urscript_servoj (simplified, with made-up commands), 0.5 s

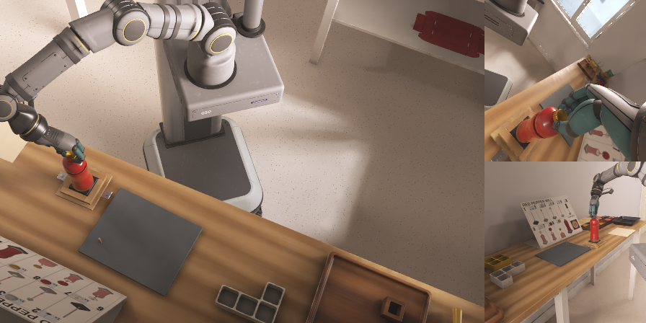R joints 78 51 13 56 19 96 -127, 275 -408 174, 0 0 -100, 54 84 0, 18, tips 12 24 104, 20 55 105, 5 54 105. Torso joints 574. Base. Camera 918 -269 1265, -42 21 -88, 29 95 8
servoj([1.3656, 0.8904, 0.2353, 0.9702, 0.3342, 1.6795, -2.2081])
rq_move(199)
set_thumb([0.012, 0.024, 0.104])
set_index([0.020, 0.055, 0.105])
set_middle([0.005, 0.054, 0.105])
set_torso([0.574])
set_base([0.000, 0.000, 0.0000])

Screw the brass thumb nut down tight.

servoj([1.4243, 0.4290, 0.1446, 1.7059, 0.7140, 0.8661, -1.5935])
rq_move(246)
set_thumb([0.013, 0.037, 0.100])
set_index([0.019, 0.049, 0.103])
set_middle([0.005, 0.048, 0.103])
set_base([0.000, 0.000, -0.0001])
